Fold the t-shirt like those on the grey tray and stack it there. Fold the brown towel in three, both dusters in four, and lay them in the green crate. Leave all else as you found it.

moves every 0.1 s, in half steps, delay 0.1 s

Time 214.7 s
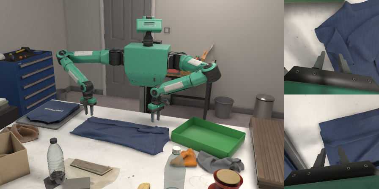C521 R406708689501600500591499459036e351616755 L527704660500600499426500433039e606609632

R498532508 L506524508500472500500e501520498
R498530506e502502480 L505528506499472502500
R501528502 L505532506499476502500
R502524501 L504534501500482500500
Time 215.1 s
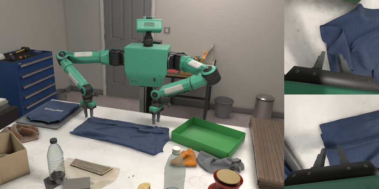C521 R405715690501600500591499459036e351617752 L528710661500600499441500419039e606614632

R503518503 L502534501
R501510502 L501528502
R501506502 L501516502
R502500501502500501495 L502506501500500500496
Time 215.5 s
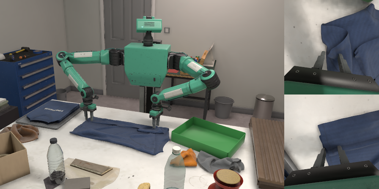C521 R406719690501600500591499459036e351618751 L528717661500600500446500416039e605619632

R504498499 L502500499
R504498499500500500496 L501498498500500500493
R506498500 L499498498
R506498500500500500495 L499498498499500502495
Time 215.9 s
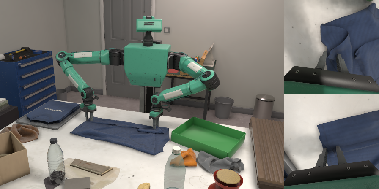C521 R406720690501600500591499459027e351618749 L528717661501600500446500416030e604619632

R506498500 L499498498
R506498500499500502496 L499498498500500500495
R506498500 L499498498
R506498500500500500495 L499500498500500500495
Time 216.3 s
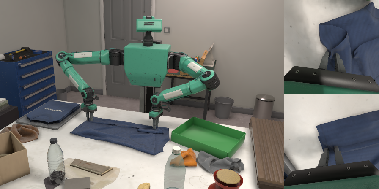C521 R407720689500600500591500459018e351618748 L527717660500600500446500416020e604619632

R506498500 L501500498
R507498498498500499496 L501498498500500500495
L499498496
R506498500500500500497 L499498496500500500497
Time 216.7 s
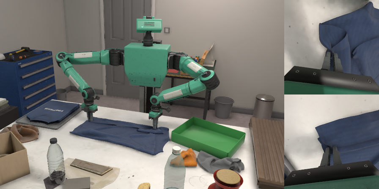C521 R408720689501600500591499459010e351618747 L527717659500600500446500416009e604619632

R506498500 L499500498
R506498500 L499500498
R506498500 L499498498
R506498500 L499498498
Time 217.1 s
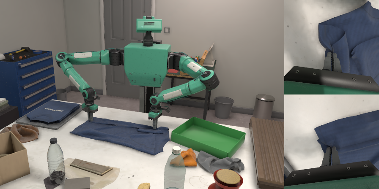C521 R409720688501600500591499459005e351619746 L526717658501600500446500416004e604619632

R504498499
hold
hold
hold
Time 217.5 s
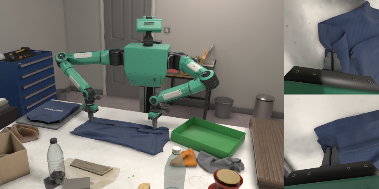C521 R410719688501600500591499459005e351619745 L526717657501600500446500416004e603619632

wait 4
L502498501
R501496502 L502490501
R501494502 L501480498500498500500
R500490500 L499470496502498499500
R500488500 L500464492505498497500e502470499
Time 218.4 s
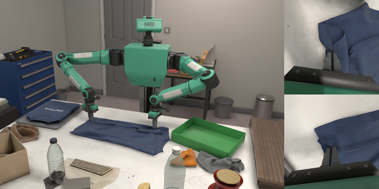C521 R409719688501600500591499459005e351618746 L525714657501600500447501415004e604616632

R500488500e500498500 L501460490507496498500e504468501
R500490500e501504502 L499458489507496498500
R502490501e498502506 L497458489507496498500
R501490502e501496498 L497460489507496496500
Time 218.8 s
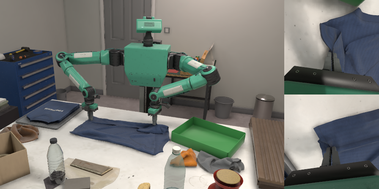C521 R409716688501600500591499459005e351618748 L525704654503600506449506414004e605609632

R500488500e500496500 L498462487507496496500
R500488500 L496464484507496496500
R500492500 L497470489
R500494500 L498478491502498499500
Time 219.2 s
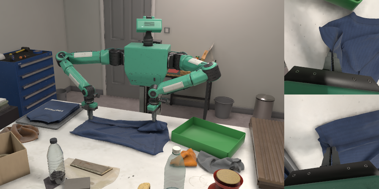C521 R409715688501600500591499459005e351618749 L524698651505599511452512413004e605605632

L499488496
hold
hold
hold
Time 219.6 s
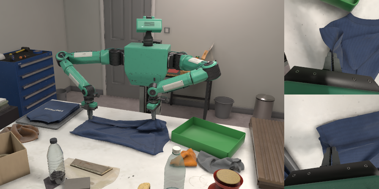C521 R409714688501600500591499459005e351618749 L523696650506599512452513413004e605604632

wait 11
L506510508
L509524517498500501500
L512534522493500502500
R502496501 L513540525493500504500
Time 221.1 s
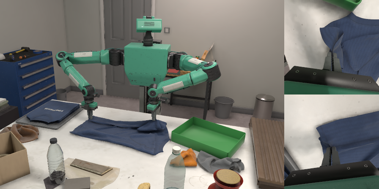C521 R409714688501600500591499459005e351618749 L524699652505599510452512413004e605607632

L512546522493500504500
L509548517491500503500
L507548517491500503500
L506548514493500504500e492528498
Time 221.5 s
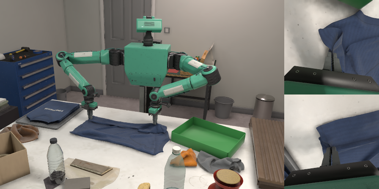C521 R409714687501600500591499459005e351618749 L526710657502600504452505412004e605614632

L504540507493500504500e494524498
L505528506495500503505
L502514501498500501500
L501504498498500499506
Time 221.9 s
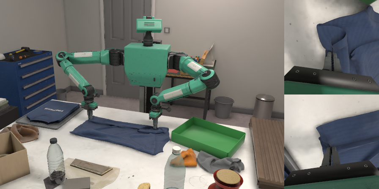C521 R409714687501600500591499459005e351618749 L527718658500600500452500412008e604619632

L501500498
L501498498
L501498498
hold
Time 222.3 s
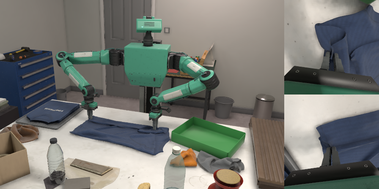C521 R409714687501600500591499459005e351618749 L527718657501600499452500412013e604619632

hold
hold
L501494502
L501490502
L502488501
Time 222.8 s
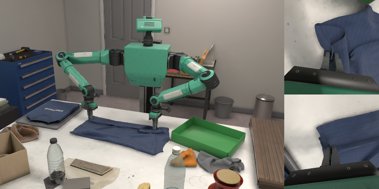C521 R409714687501600500591499459005e351618749 L526717657501600499452500412013e604618632

L504490501500500500496
L503494503
L503498505499500502497
L503498505
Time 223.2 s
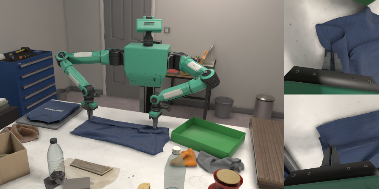C521 R409714687501600500591499459005e351618749 L527716658500600499452499412003e605617632

L505498506500500500504
hold
hold
L501500502500500500495
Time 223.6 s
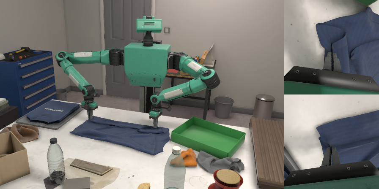C521 R409714687501600500591499459005e351618749 L527716658500600499452500412004e605617632

hold
hold
L502498501
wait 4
L502496501
L499480496498500501500
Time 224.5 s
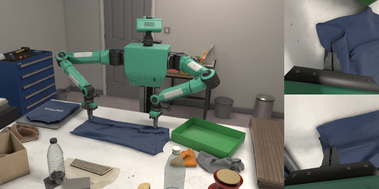C521 R409714687501600500591499459005e351618749 L527716658500600499452500412003e605617632

L497460489495500503500
L494450479493500504500
L492448472491500503500e501460502
L486450462491500503500
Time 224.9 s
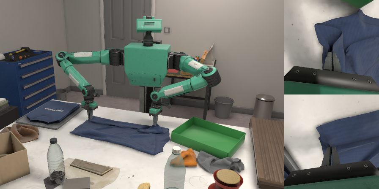C521 R409714688501600500591499459005e351618749 L526707654498600495452495412003e607610633

L484456456490500505500
L486468456490500505500
L488478463491500503500
L494488479
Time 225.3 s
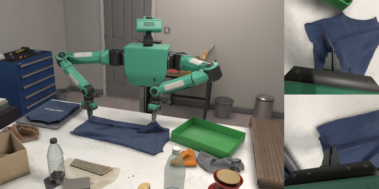C521 R409714687501600500591499459005e351618749 L522699645495599488452487413003e607605633

hold
hold
hold
hold
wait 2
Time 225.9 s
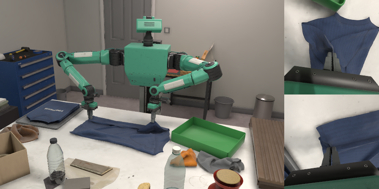C521 R409714687501600500591499459005e351618749 L521698643495599487452486413003e607605633

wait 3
L500488494498500501500
R500496500498500501500 L496474484495498503500
R498492499495500503500 L494462477493498504500
R498492499495500503500 L492456470490498505500e505470506
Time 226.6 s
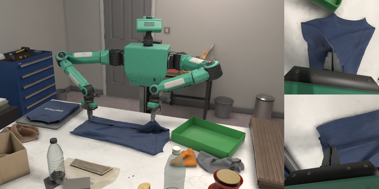C521 R408714687500600498591499459005e351618750 L520693640493598484453482413003e608603634

R497492497495502503500 L490454464488498505500
R497492495493500502500 L489456459486498506500
R497494495493500504500 L489464459486498506500
R499494498493500504500 L491470462486498506500
